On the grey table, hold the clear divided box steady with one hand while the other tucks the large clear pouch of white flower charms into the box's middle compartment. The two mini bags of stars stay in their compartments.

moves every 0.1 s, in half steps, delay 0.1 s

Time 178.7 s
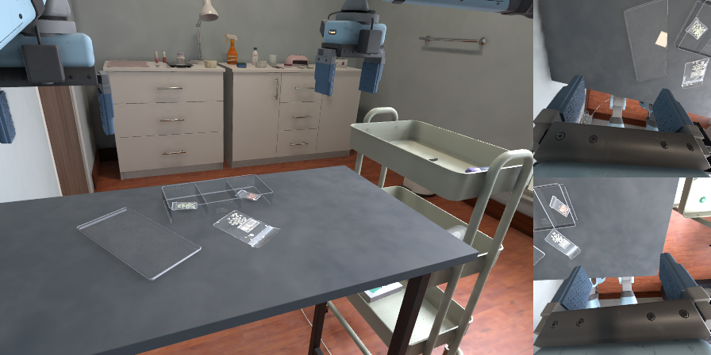C525 R539523396500600500588500548094e635482368 L440532342500600500588500548094e444524249

hold
L500500502500502500500
L502500508500506498500
L507498516502516496500
L509496526504526492500
L513496538506534490500
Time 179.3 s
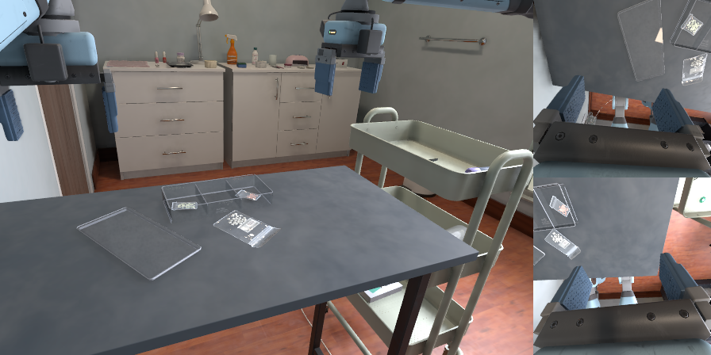C525 R539523396500600500588500548094e635482368 L441532344502600501592497540094e444523250

L518494547510544488500
L522490553512552486500
L526486559516556485500
L528484563518560485500
L530480565522562485500
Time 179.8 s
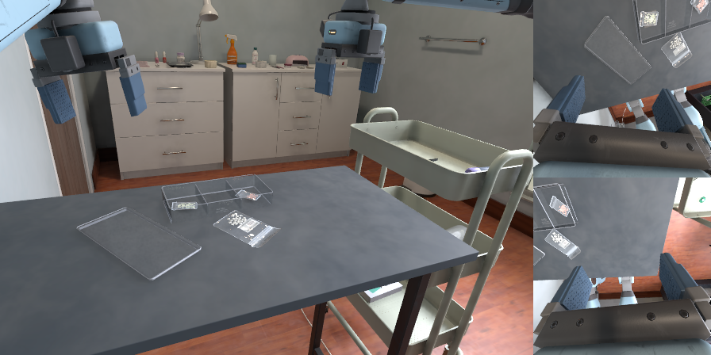C525 R539523396500600500588500548094e635482368 L448529361519598507597482487094e446514262

L530476565526562485500
L532474563528562487500
L530474561530558489500
L528472557530554491500
L526472551530548493500e507460534
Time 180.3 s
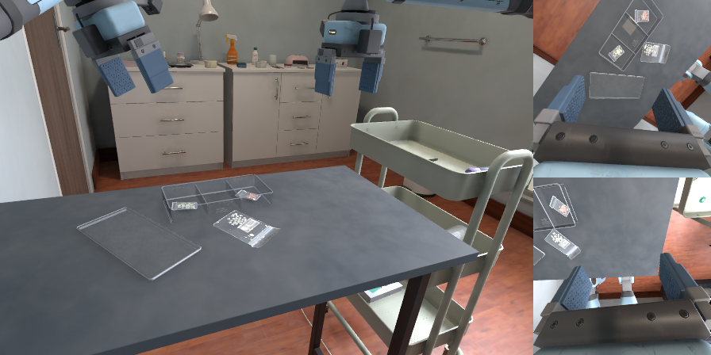C525 R539523396500600500588500548094e635482368 L455523376536592515574481436094e449505272

L523474545528542493500e505462528
L517476537526536495500e509470526
L515478532522528497500e509476520
L511484524516520497500e506480514
L506490514510512498500
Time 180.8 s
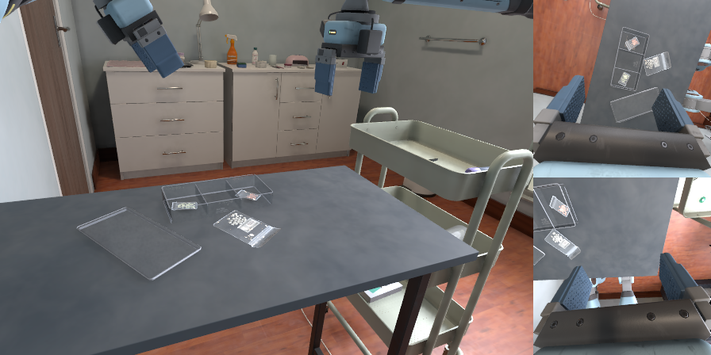C525 R539523396500600500588500548094e635482368 L461515388547586521545498411094e452495281

L504496506506506500500
hold
hold
hold
R482498487498494498497 L498500500500500500497
R461494469496488496500
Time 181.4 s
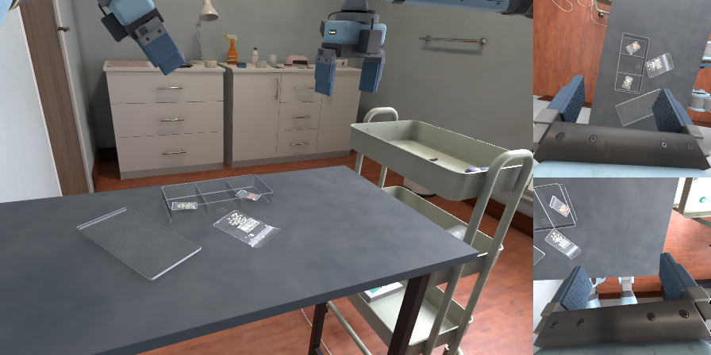C525 R539523396500600500588500548094e635482368 L462515389548585522542500409094e452494281

R443492456492482492500
R432492448490478490497 L500500500500500500497
R426490444492476490500
R426488442492478492497 L500500500500500500497
R426490442490478492500
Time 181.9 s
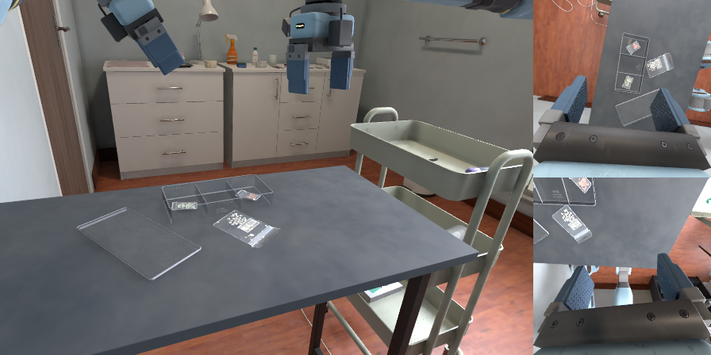C525 R523521384508599493578498563088e618480368 L461515389548585522542500409088e452494281

R426490444490476492497e416482489 L500500500500500500497
R426488444490476490500e414468487 L500500500
R430490446490478490496e417462485 L500500500500500500497
R442492454492482494500e430464486
R457492467496486496500e448476486 L500500500500500500497
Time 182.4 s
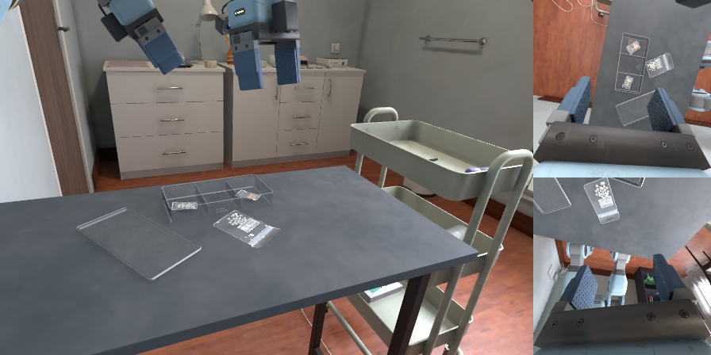C525 R503518368519597486562499579078e594474364 L461515389548585522542500409079e453494281

R477496483498492498500
L500500500500500500497
hold
L500500500500500500497
hold
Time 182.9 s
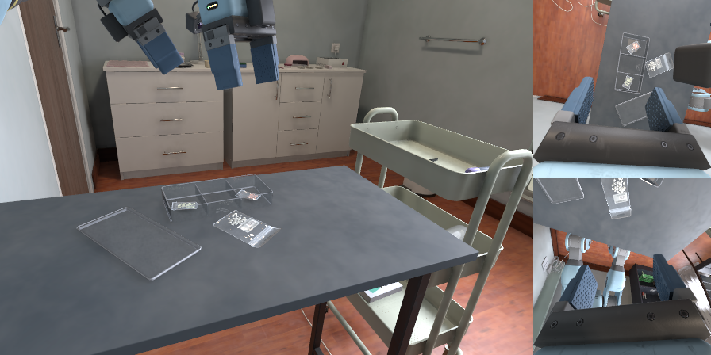C525 R497517363521597486556500583078e587471362 L461515389548585522542500409070e452494281

R498504500e498504500 L500504500500500500497e498506500
R500514500e498514500 L500514500e498516500
R500526500e500526500 L500526500500500500497e500526500
R500538500e500536500 L500538502e502534500
R500546500e500542498 L500546500500500500497e502542500
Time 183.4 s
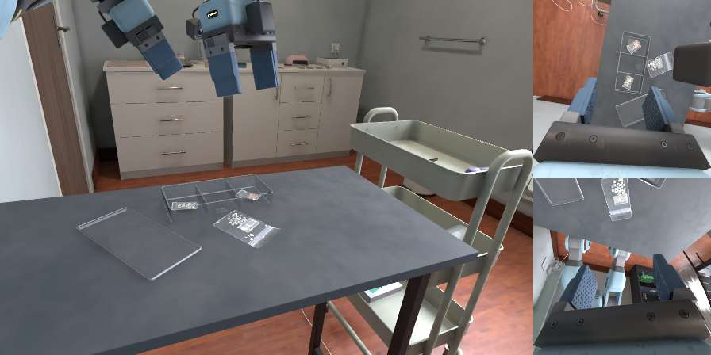C525 R497521363521597486556500583078e587474362 L461518389548585522542500409064e452497281

R500548500e500544498 L500548500e500542498
R500542500e500540500 L500542500500500500497e500540500
R500542500e500540500 L500542500e500540500
R500538500e500538500 L500538500500500500497e500540500
R500538500e500538500 L500538500e500540500
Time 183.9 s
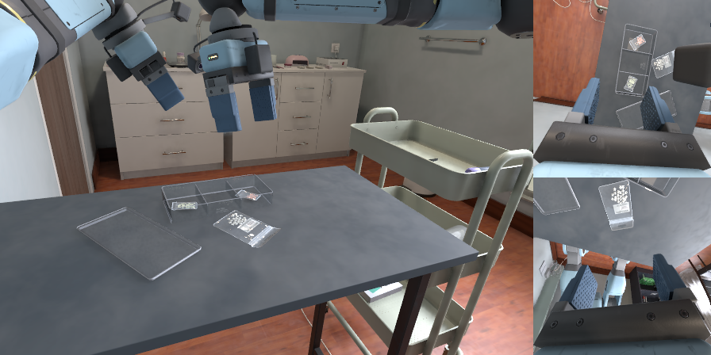C525 R497533363521597486556500583078e587486362 L461531389548585522542500409058e453509281

R500540500e500540500 L500540500500500500497e500540500
R500542500e500542500 L500542500e500540500
R500538500e500540500 L500538500500500500497e500540500
R500536500e500538500 L500538500e500540500
R500538500e500538500 L500538500500500500497e500538500
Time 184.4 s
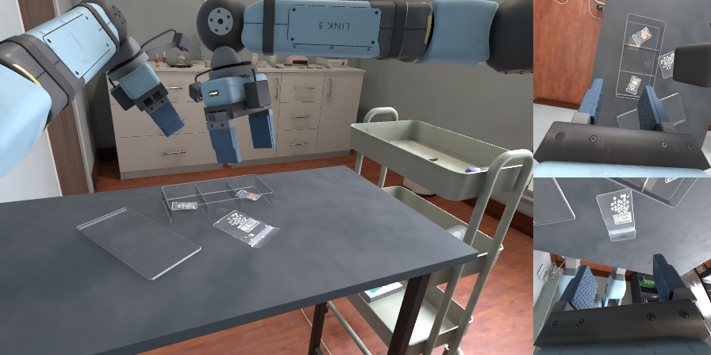C525 R497545363521597486556500583078e587497362 L461542389548585522542500409049e453520281

R500538500e498538500 L500538500e500538500
R500540500e498540500 L500540500500500500497e500540500
R500540500e500540500 L500540500e500540500
R500540500e500540500 L500538500500500500497e500540500
R500538500e500538500 L500538500e500540500
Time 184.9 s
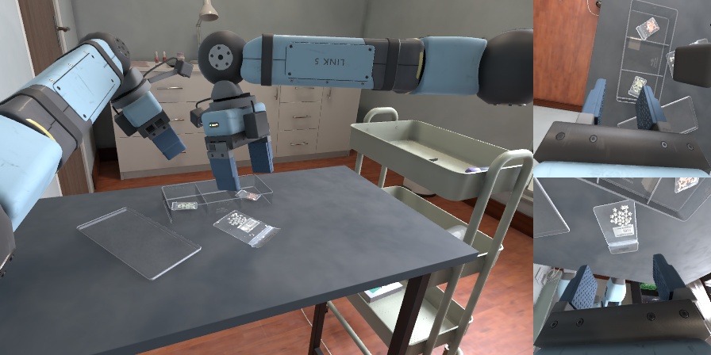C525 R497557363521597486556500583078e587511362 L461554389548585522542500409040e453533281

R500534500e500538500 L500536500500500500497e498538500
R500526500e500532500 L500526500e498534502
R500514500e500518500 L500514500500500500497e498520502
hold
L500498500500500500497
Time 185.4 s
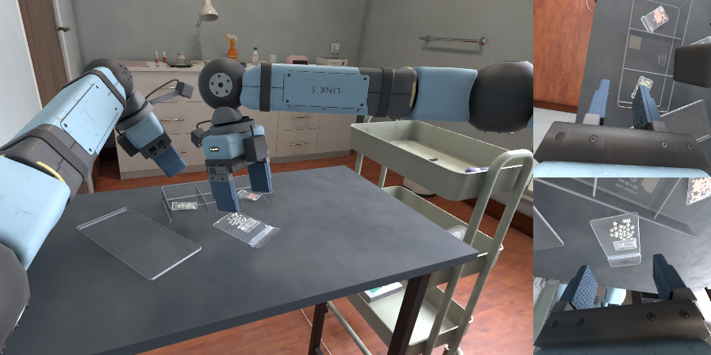C525 R497564363521597485556500583078e587517362 L461561389548585522542500409034e452541281

hold
L500502500500500500497
hold
L500500500500500500497
hold
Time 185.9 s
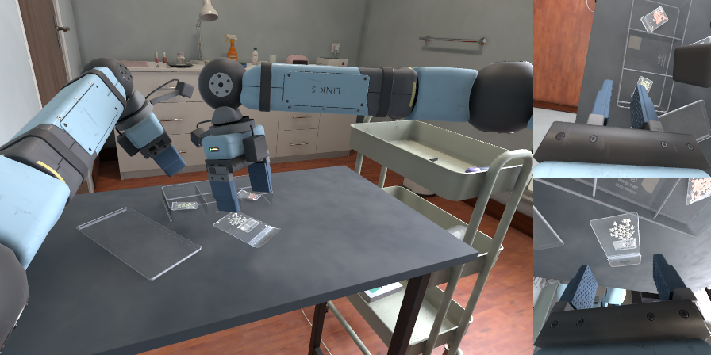C525 R497564363521597486556500583078e587517362 L461561389548585522542500409028e452540281

L500502500500500500497
hold
R500512500 L500510500500500500497
R502532498 L500524500
R504546498 L502536500
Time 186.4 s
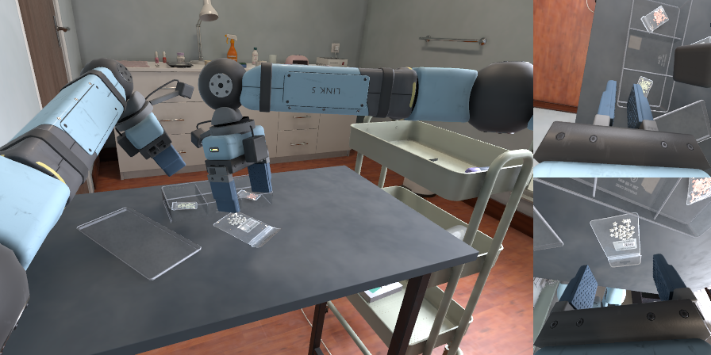C525 R497564363521597486556500583078e587518362 L461562389548585522542500409019e452541281

R504546498 L500534500
R504538496 L500530500500500500497
R504530496 L500528498
R504520498 L500522498500500500497
hold
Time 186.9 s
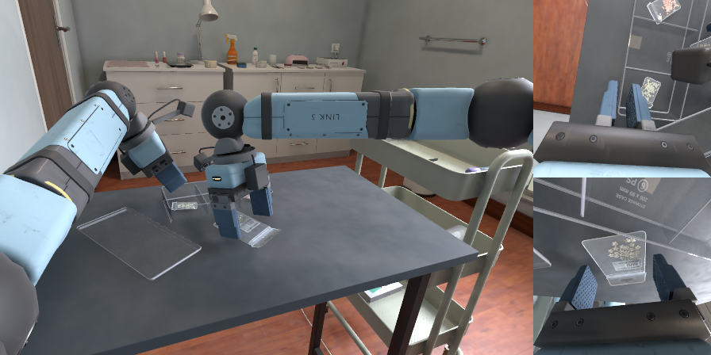C525 R498575362521597486556500583078e587523361 L462571389548585522542500409016e454544280

R502502500 L500500500500500500497
hold
L500500500500498500497
hold
L500502500500500500497
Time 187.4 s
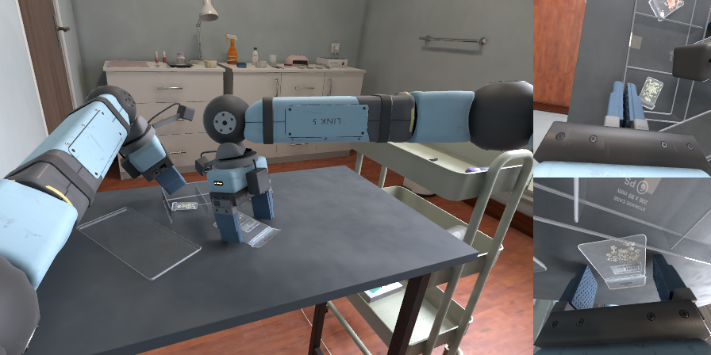C525 R498577362521597486556500583078e588523362 L462572389548585523543500410004e454544280

R500500500500500500460
R500500500500500500460
R498500500500500500460
R500500500500500500490
R500502500500500500490 L500500500500500500507
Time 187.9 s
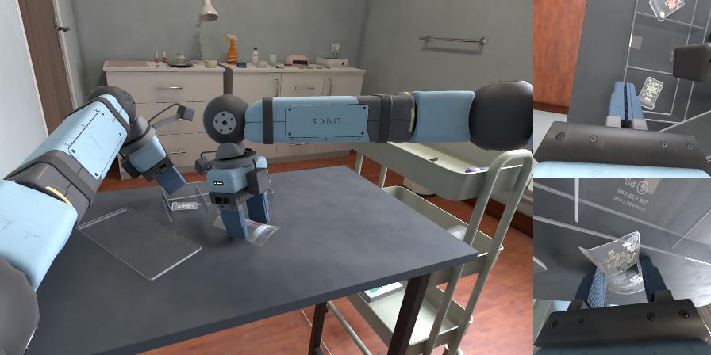C525 R498577362521597486556500583040e588523361 L462572389548585523543500410002e454544280

R500502500500500500490
R500500500500498500490
R500500500500500500490
R500500500500500500490
R500500500500500500490
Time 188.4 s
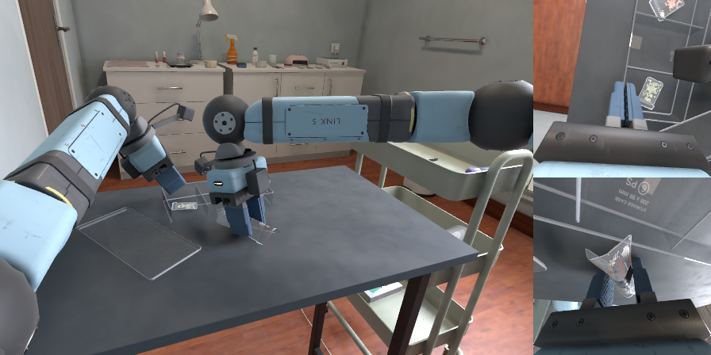C525 R498577362521597486556500583037e588523361 L462572389548585522543500410002e454544280

R500500500500500500490
R500500500500500500493
hold
hold
hold
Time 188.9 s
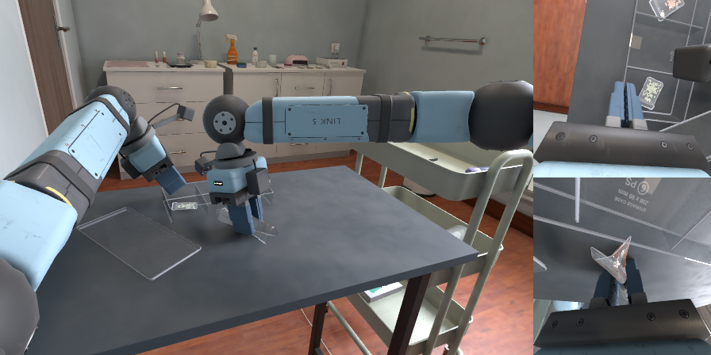C525 R498577362521597486556500583015e588523361 L462572389548585522543500410002e454544280

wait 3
R500476500500506500500
R498452500500514500500
R492444510500520500500
R485452523500526500500
R473474535500530500500
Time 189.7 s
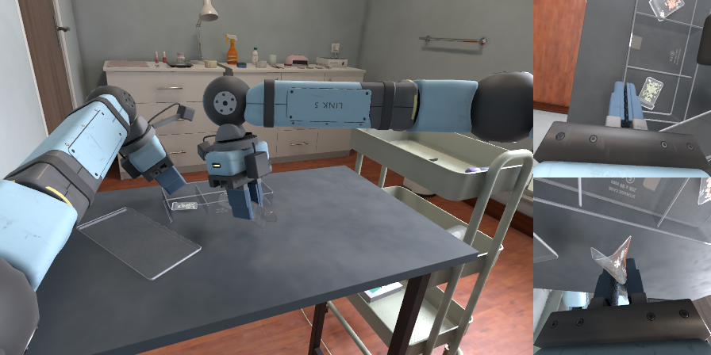C525 R497567364519597483565500576015e587519362 L462572389548585523543500410002e454544280

R464492547500534500500
R460500555500534500500
R460504555500534500500
R464506549500532500500
R469504541500526500500
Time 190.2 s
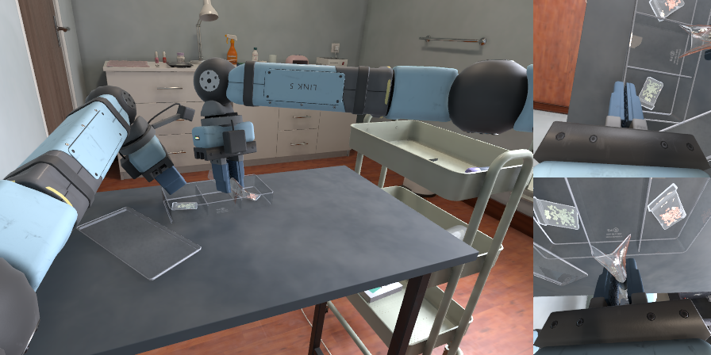C525 R487565377513596477586500551015e574516357 L462572389548585523543500410002e454544280

R483502525502516500500
hold
hold
hold
R500508500496500498500
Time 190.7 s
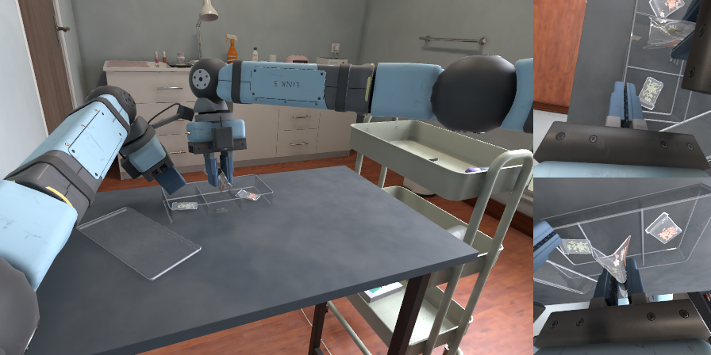C525 R484566382511597477591500542015e571516355 L462572389548585522543500410002e454544280

R500516500490500496500
R498522500488498496500
R498522500490498496500
R500520500490500494500
R500518500490500494521
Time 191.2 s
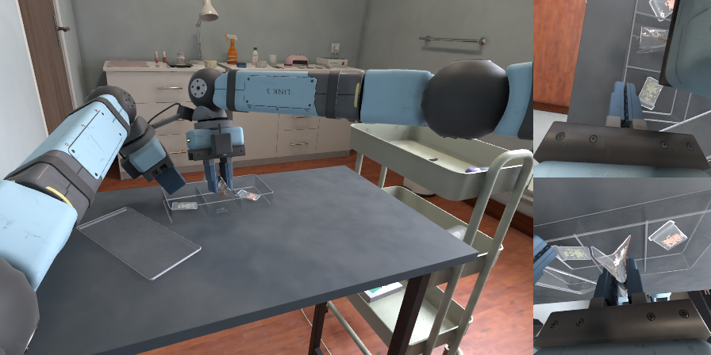C525 R483570382514594469590500543015e566517351 L462572389548585522543500410002e454544280

R500510500
hold
hold
R500496500502500500500
R500482498514500506500
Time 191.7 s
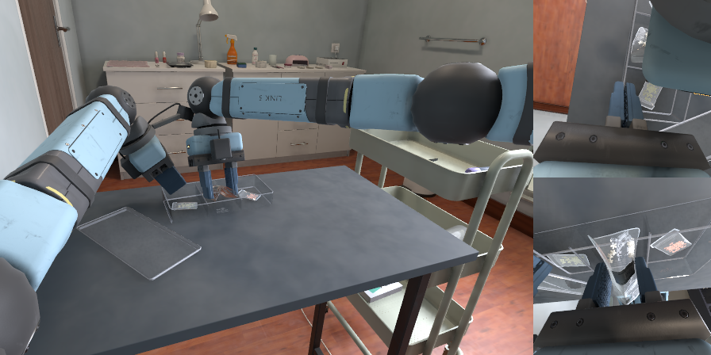C525 R484572382516592465590500543036e561518347 L462572389548585522543500410002e454544280

R500466498526500513500
R502458500531500515500
R502460498531500515464
R502474496531500515500
R502492496526500513500
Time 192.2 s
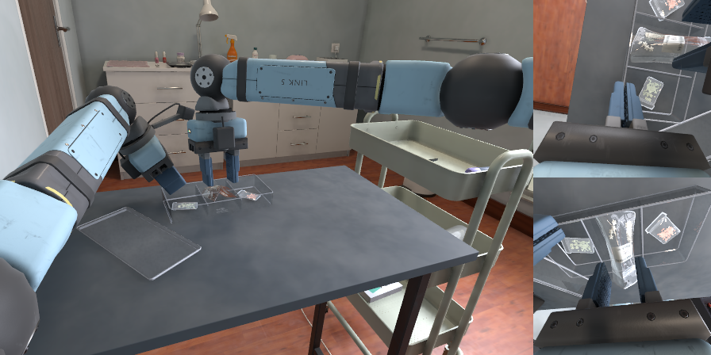C525 R484563381505599490590500543036e579514360 L461572389548585522543500410002e454544280

R500500498516500507500
hold
R500500500
hold
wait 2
R500520500
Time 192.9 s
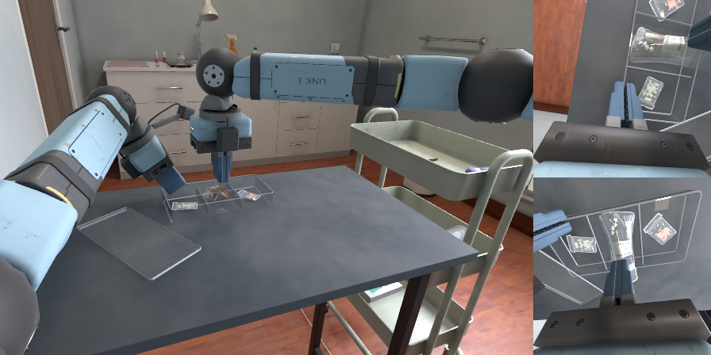C525 R484562381500600500591500543000e582513361 L462572389548585522543500410002e454544280

R500538502
R500540502
R500530502
R498526500
R498526500
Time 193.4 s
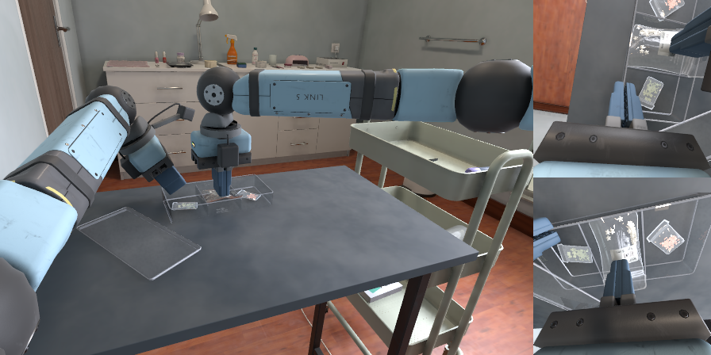C525 R484570381500600500591500543000e581517360 L462572389548585523543500410002e454544280

R500526502
R500524502
R496514506
R494502508
R496486506
